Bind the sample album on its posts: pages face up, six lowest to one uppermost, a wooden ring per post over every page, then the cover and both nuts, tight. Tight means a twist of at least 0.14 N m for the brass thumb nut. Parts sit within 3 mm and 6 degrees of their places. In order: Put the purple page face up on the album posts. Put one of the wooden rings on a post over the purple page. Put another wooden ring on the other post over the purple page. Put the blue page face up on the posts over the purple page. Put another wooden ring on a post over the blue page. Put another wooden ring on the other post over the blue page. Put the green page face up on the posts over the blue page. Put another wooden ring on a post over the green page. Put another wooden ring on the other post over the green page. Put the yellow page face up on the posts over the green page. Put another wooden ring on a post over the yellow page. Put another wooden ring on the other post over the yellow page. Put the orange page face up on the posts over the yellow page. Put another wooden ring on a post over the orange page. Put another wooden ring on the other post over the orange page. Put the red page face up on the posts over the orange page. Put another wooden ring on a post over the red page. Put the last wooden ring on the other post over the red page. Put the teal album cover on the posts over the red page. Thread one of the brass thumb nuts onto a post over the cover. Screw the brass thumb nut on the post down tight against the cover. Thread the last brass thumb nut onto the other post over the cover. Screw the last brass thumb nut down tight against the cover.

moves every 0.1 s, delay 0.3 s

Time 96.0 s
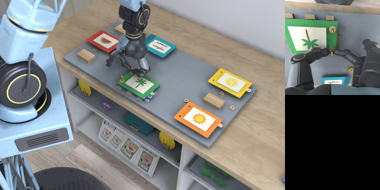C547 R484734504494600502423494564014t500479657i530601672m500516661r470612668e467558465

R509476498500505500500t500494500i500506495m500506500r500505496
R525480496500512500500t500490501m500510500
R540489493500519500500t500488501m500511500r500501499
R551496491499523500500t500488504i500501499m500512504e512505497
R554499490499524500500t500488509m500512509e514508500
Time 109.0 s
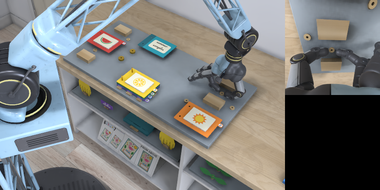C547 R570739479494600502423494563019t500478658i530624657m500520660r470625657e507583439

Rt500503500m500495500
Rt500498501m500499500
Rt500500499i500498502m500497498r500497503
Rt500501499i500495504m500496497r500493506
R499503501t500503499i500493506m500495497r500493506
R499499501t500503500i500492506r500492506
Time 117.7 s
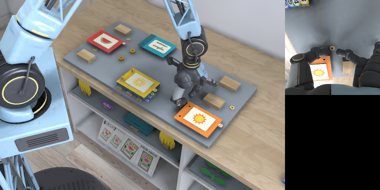C547 R536737468502600503571496570020t500477658i530624657m500521660r470625657e482565457

R500503500
R500506500t500502500m500498500
R500507500t500505500m500495500
R500505500m500495500
Rt500504500m500495500
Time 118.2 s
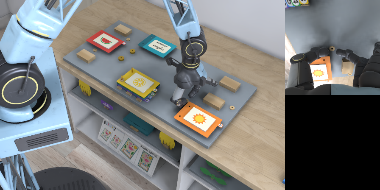C547 R536738469503600503571496570020t500477658i530624657m500521660r470625657e483565457

R500502500t500504500m500495500
Rm500495500
Rt500499500m500498499
Rt500501498i500496503m500495497r500497503
Ri500493506r500493506
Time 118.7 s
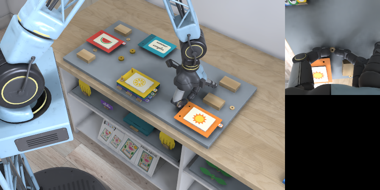C547 R536739469503600503571496570010t500482658i530624657m500515661r470625657e484566457

R499500500t500503499i500492506m500494497r500493506
R499496500500499500500i500492506r500492506
R499489500500497500500t500503499i500492506r500492506
R499479502500490500500i500492505r500492506
R496470504500482500500i500492505r500492505
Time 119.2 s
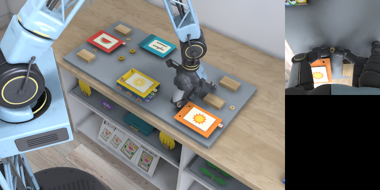C547 R536739469503600503571496570010t500481658i530617662m500514660r470618662e484566457

R488464510500474500500i500492505r500494504
R478462517500468501500
R467469526500465501500i500495503r500496502
R459480531500463501500i500495503
R454491534500462501500
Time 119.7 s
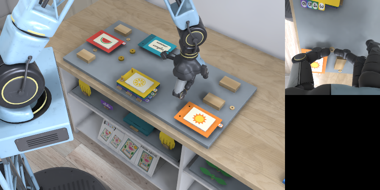C547 R533726471502600504547495588010t500481658i530606670m500514660r470607670e477558453

R453496535501462502500r500496502
R453499535501463502500
R453500534501463501500
R454501534501465501500
R457502531500467501500
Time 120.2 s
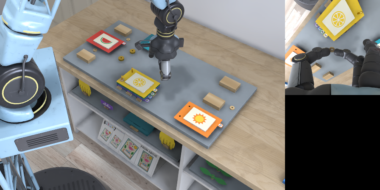C547 R511718487498600504482495598010t500481658i530600674m500514660r470602673e464550449

R465503526500472501500e494502511
R471504522501477501500e497503511
R480508514501484501500
R489510508501490501500
R496508503
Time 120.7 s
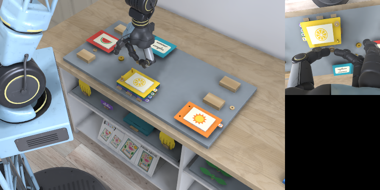C547 R489719503495600502432495573010t500481658i530600674m500514660r470601674e459549454

hold
R500500499500500500500
hold
hold
R499503498
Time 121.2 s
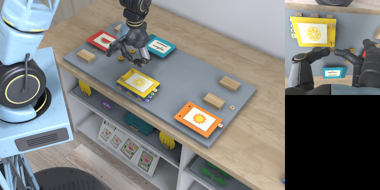C547 R485722506494600503423494563010t500481658i530600674m500514660r470601674e461551457

R497507496
R498510496
R499509498
R500508500
R500507500
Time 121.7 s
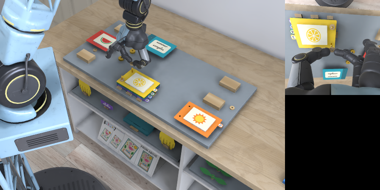C547 R484724505494600502423494563010t500481658i530600674m500514660r470601674e461551458

R500506500
R500505500
R499505500
R500506500
hold
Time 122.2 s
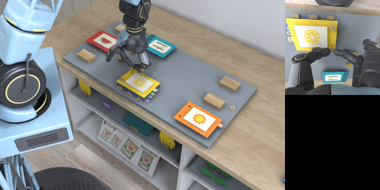C547 R484728504494600503423494563010t500481658i530600674m500514660r470600674e464554460

hold
hold
hold
R500506500
R499511500
